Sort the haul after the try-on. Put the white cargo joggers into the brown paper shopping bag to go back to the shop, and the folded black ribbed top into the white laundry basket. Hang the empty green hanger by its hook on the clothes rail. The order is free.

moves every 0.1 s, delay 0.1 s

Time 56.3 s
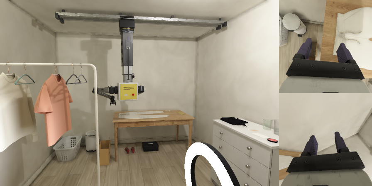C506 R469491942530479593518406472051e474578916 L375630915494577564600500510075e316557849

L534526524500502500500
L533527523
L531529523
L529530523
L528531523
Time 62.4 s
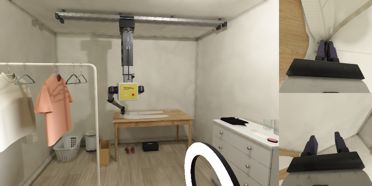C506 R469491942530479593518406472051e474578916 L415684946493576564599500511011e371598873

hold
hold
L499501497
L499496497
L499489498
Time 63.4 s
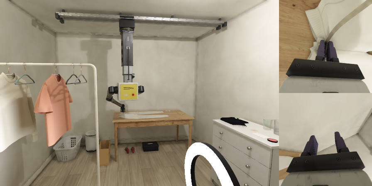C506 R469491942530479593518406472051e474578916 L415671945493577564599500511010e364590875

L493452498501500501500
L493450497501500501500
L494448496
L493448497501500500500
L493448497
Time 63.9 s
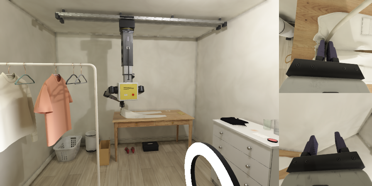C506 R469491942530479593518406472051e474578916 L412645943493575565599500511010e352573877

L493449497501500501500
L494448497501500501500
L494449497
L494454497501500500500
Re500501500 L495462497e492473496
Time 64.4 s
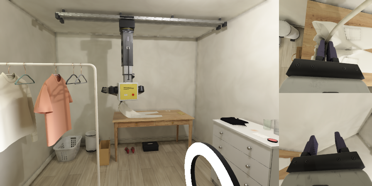C506 R469491942530479593518406472051e474578916 L409617941493574567599500511010e343555875

L497472498
L498482500501500501500
L499491500
hold
hold
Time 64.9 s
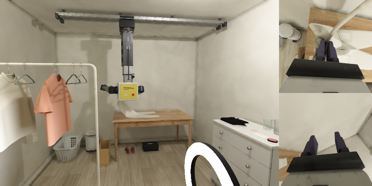C506 R469491942530479593518406473051e474578916 L407604940493573568599500511010e341546874

hold
hold
hold
hold
hold
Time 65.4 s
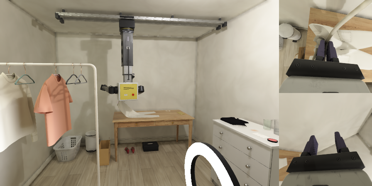C506 R469491942530479593518406473051e474578916 L407604940493573568599500511010e341546874

hold
hold
hold
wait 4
L497493499
L495486497
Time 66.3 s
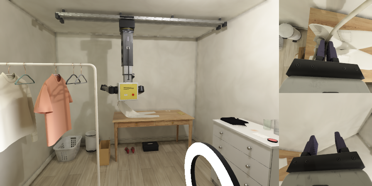C506 R469491942530479593518406473051e474578916 L407604940493573568599500511010e341546874

L491476496
L488467494501500500500
L485458492
L483452491501500500500
L483450491502500501500
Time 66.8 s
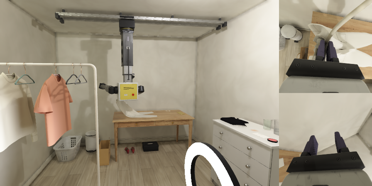C506 R469491942530479593518406473051e474578916 L402589937493573568599500511010e335537868

L483450491
L483450491501499500500
L483450492501499500500e488473478
L483450491502500500500e489474477
L483450491e489477476
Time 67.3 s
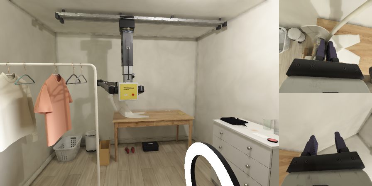C506 R469491942530479593518406473051e474578916 L392562932492571570599500511010e327522857

L483450491501500500500e491479477
L483450491501500501500e492481478
L482451490502500501500e492483477
L480452488e492485477
L479453486501499500500e492486476
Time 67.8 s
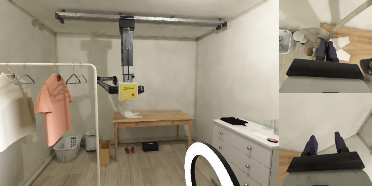C506 R469491942530479593518406472051e474578916 L383535927492569572599500511010e322511844

L477455484501499500500e492488475
L476456482502500500500e491491475
L475457481e492492475
L474457481502499501500
L475457480
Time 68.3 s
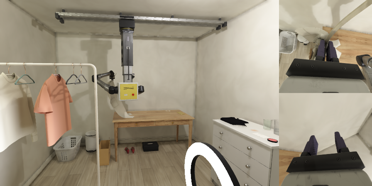C506 R469491942530479593518406472051e474578916 L370511918492567574599500511010e317505831

L476457480
L475458481501499500500
L475459481502499500500e498492482
L475460480e499492482
L476464479e499494485
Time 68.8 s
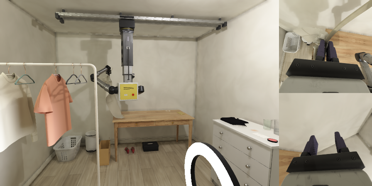C506 R469491942530479593518406473051e474578916 L357488907491565575599500512010e316502820

L477469480501500500500e499496486
L478474480e498497486
L479478479e498498487
L479480479e498499487
L479481479
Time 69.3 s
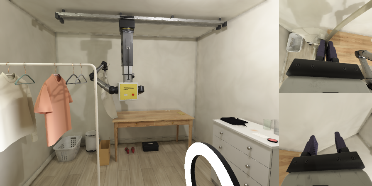C506 R469491942530479593518406473051e474578916 L344472895491565576599500512010e315500812

L481483481
L485485484
L489489489
L493492493
L497496497
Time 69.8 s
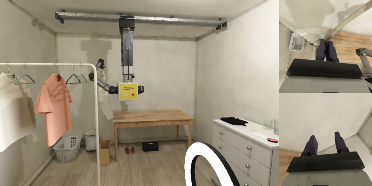C506 R469491942530479593518406473051e474578916 L335464886491565576599500512010e314499808

L499498499
hold
hold
hold
hold
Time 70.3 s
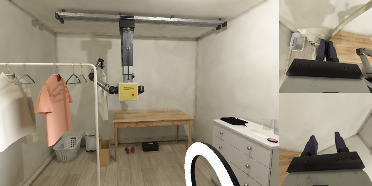C506 R469491942530479593518406473051e474578916 L334463885491565576599500512010e314499808

hold
hold
hold
hold
hold
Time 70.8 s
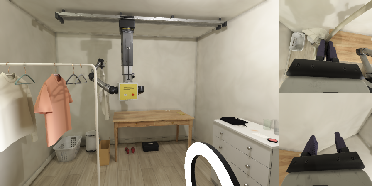C506 R469491942530479593518406473051e474578916 L334463885491565576599500512010e314499808

hold
hold
hold
hold
hold
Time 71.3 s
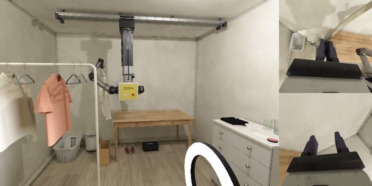C506 R469491942530479593518406473051e474578916 L334463885491565576599500512010e314499808

hold
hold
hold
hold
hold
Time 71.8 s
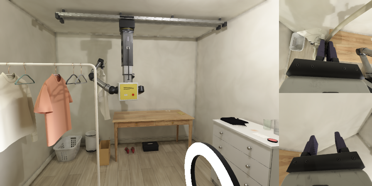C506 R469491942530479593518406473051e474578916 L334463885491565576599500512010e314499808

hold
hold
hold
hold
hold
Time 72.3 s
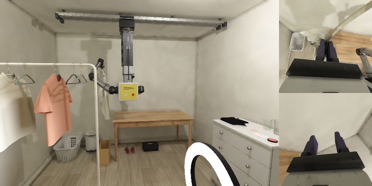C506 R469491942530479593518406473051e474578916 L334463885491565576599500512010e314499808

hold
hold
hold
hold
hold
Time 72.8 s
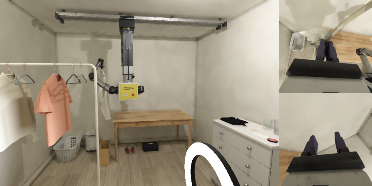C506 R469491942530479593518406473051e474578916 L334463885491565576599500512010e314499808

hold
hold
hold
hold
hold
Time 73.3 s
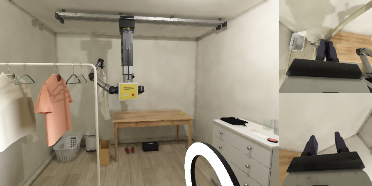C506 R469491942530479593518406473051e474578916 L334463885491565576599500512010e314499808

hold
hold
hold
hold
hold
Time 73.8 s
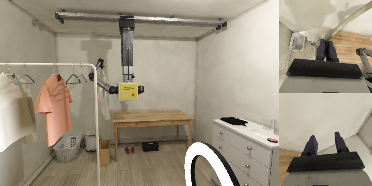C506 R469491942530479593518406473051e474578916 L334463885491565576599500512010e314499808

hold
hold
hold
hold
hold
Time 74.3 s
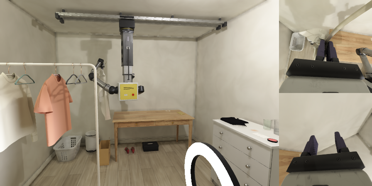C506 R469491942530479593518406473051e474578916 L334463885491565576599500512010e314499808

hold
hold
hold
hold
hold
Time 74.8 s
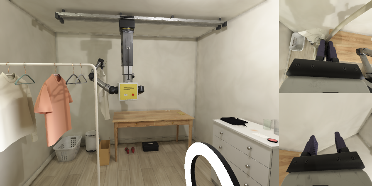C506 R469491942530479593518406473051e474578916 L334463885491565576599500512010e314499808

hold
hold
hold
hold
hold
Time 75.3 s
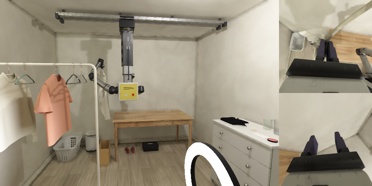C506 R469491942530479593518406473051e474578916 L334463885491565576599500512010e314499808

hold
hold
hold
hold
L499503499
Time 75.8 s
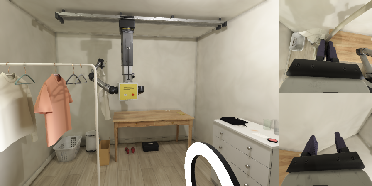C506 R469491942530479593518406473051e474578916 L334463885491565576599500512010e314499808

L497509498
L494516496
L492522494499500500500
L489528493498500500500e488519486
L488532493498500500500e487521483
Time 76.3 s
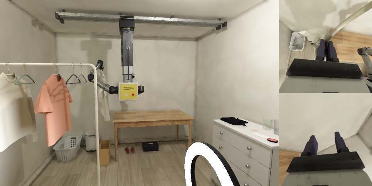C506 R469491942530479593518406473051e474578916 L332470883490565575599500513010e311504805

L488534492498500500500e487524483
L488535492498500500500e488525484
L488535493498500499500e490525484
L488534493498500499500e491524483
L489534493498500500500e493522483
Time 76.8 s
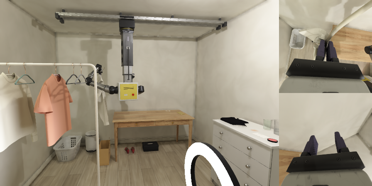C506 R469491942530479593518406473051e474578916 L326489879491568573599500513010e304517795

L491534493498500500500
L493536493498500500500
L495536494498500500500
L496536495
L497536495498500500500
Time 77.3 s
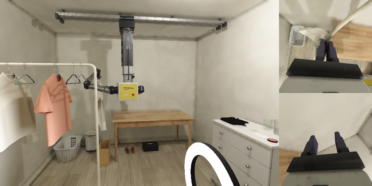C506 R469491942530479593518406473051e474578916 L321507876491570571599500513010e301530786

L497536495
L497536496498500499500
L497535496
L498533497499500500500
L499531498499500500500
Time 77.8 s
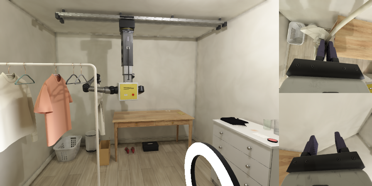C506 R469491942530479593518406473051e474578916 L320528874491572568599500513010e301541777

L499530498498500500500
L500529499
L500529499499500500500
L500528500
L499527500499500500500
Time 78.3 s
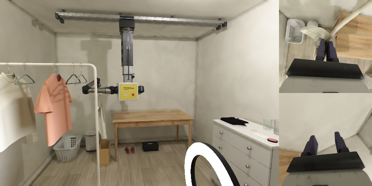C506 R469491942530479593518406473051e474578916 L319547873491574566599500513010e302547771

L499524499
L500521499499500500500
L501515499
L500509500
hold
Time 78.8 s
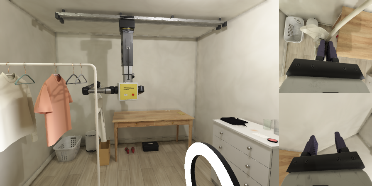C506 R469491942530479593518406473051e474578916 L319560873491575565599500513010e303550767

hold
hold
hold
hold
L499499500
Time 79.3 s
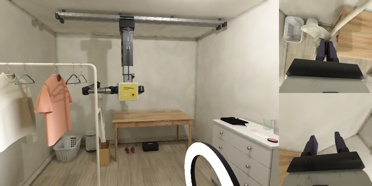C506 R469491942530479593518406473051e474578916 L319561873491575565599500513010e303550767

hold
hold
hold
hold
hold
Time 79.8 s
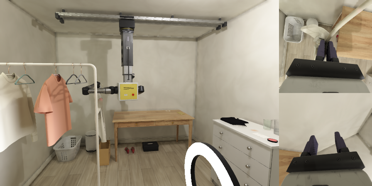C506 R469491942530479593518406473051e474578916 L319561873491575565599500513010e303550767

hold
hold
hold
hold
hold
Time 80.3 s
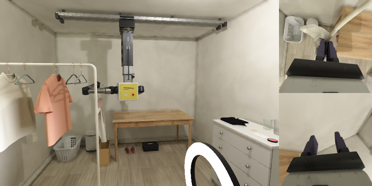C506 R469491942530479593518406473051e474578916 L319561873491575565599500513010e303550767

hold
hold
hold
hold
hold
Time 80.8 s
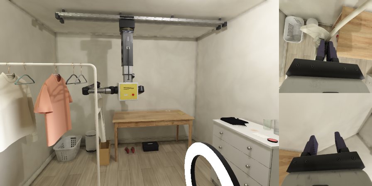C506 R469491942530479593518406473051e474578916 L319561873491575565599500513010e303550767

hold
hold
hold
hold
hold
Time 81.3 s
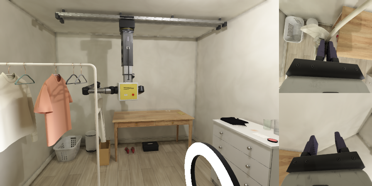C506 R469491942530479593518406473051e474578916 L319561873491575565599500513010e303550767

hold
hold
hold
hold
hold
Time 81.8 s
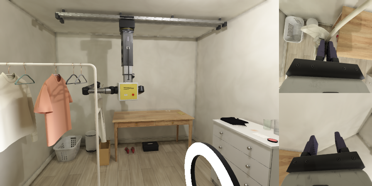C506 R469491942530479593518406473051e474578916 L319561873491575565599500513010e303550767

hold
hold
hold
hold
hold
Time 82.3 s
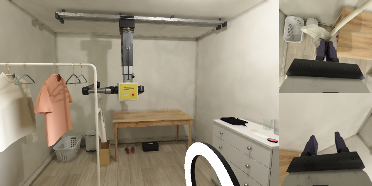C506 R469491942530479593518406473051e474578916 L319561873491575565599500513010e303550767

hold
hold
hold
hold
hold
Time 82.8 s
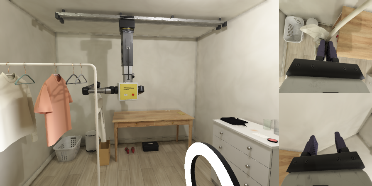C506 R469491942530479593518406473051e474578916 L319561873491575565599500513010e303550767

hold
hold
hold
L500502500
L500507500499500499500
L501515500
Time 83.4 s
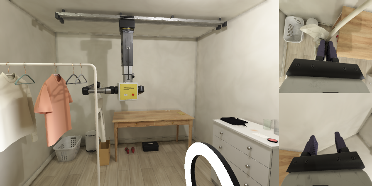C506 R469491942530479593518406473051e474578916 L319562873491575565599500513010e303550767

L502521500499500500500
Re500501500 L502527499e501507497
L502530499498500500500
L502531500
L502532500498500500500
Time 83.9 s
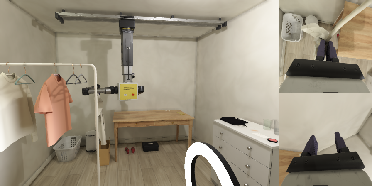C506 R469491942530479593518406473051e474578916 L320575873492577563599500513010e303552765

L503532499
L504532500498500500500
L505531500
L506531500498500499500
L508531500
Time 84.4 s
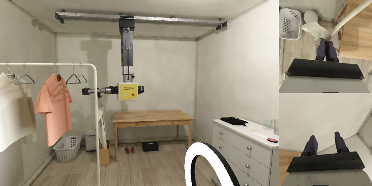C506 R469491942530479593518406473051e474578916 L322591873492579561599500513010e303553766

L509531501498500500500
L509530501
L509530500498500500500
L509531500
L509531500498500500500
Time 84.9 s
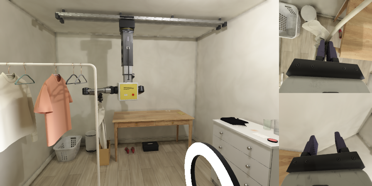C506 R469491942530479593518406473051e474578916 L327611873492581558599500513010e301552773

L508530500
L508530501498500499500
L508530500
L507529500498500500500
L505528500
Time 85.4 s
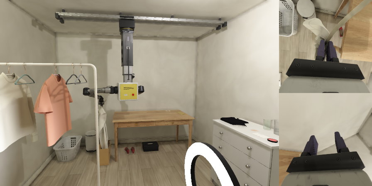C506 R469491942530479593518406472051e474578916 L331628874493583556599500513009e299554783

L505528500498500500500e499506520
L504527500e500506521
L504527500498500500500
L504527499
L504527500498500499500
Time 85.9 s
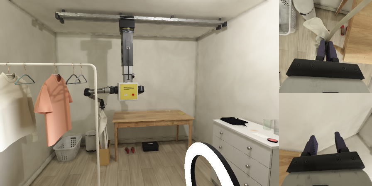C506 R469491942530479593518406472051e474578916 L334645874493585553599500513009e299558795

L504527500
L504526500498500500500
L503523500
L502520500499500500500
L502514500499500500500
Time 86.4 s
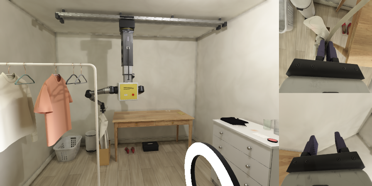C506 R469491942530479593518406473051e474578916 L336660874493586551599500513009e300566804

L502508500
L500503500
hold
hold
hold
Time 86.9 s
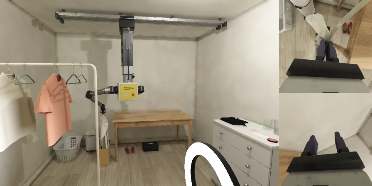C506 R469491942530479593518406473051e474578916 L337664874493586550599500513009e301568806

hold
hold
hold
hold
hold
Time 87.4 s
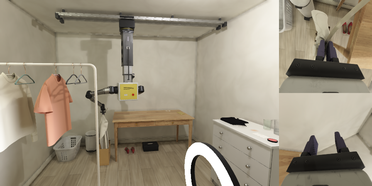C506 R469491942530479593518406473051e474578916 L337664874493586550599500513009e301568806

hold
hold
hold
hold
hold
